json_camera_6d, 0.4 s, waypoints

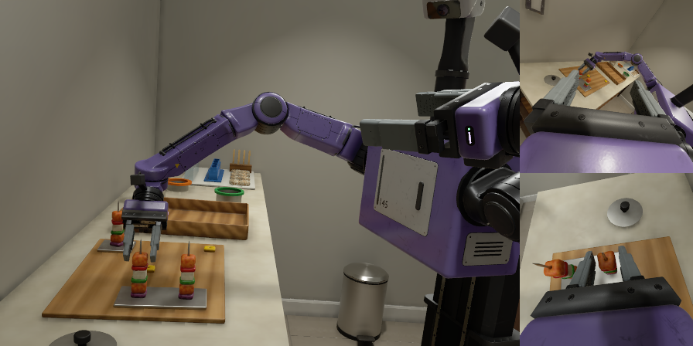R -252 171 967, 3 79 -61, -99 -6 -12, 43. L 162 -63 524, -60 -11 79, 76 -37 53, 94. Base. Camera 481, 8 -98 -19
{"right": {"position": [-0.252, 0.171, 0.967], "rotation": [0.134, -0.612, -0.780, -0.991, -0.059, -0.124], "gripper": 0.043}, "left": {"position": [0.162, -0.063, 0.524], "rotation": [-0.239, -0.921, -0.307, 0.764, -0.374, 0.526], "gripper": 0.094}, "base": [0.000, 0.000, 0.000]}

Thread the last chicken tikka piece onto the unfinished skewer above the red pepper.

{"right": {"position": [-0.253, 0.126, 0.992], "rotation": [0.133, -0.612, -0.780, -0.991, -0.060, -0.122], "gripper": 0.062}, "left": {"position": [0.161, -0.063, 0.524], "rotation": [-0.240, -0.921, -0.306, 0.764, -0.374, 0.526], "gripper": 0.094}, "base": [0.000, 0.000, 0.000]}
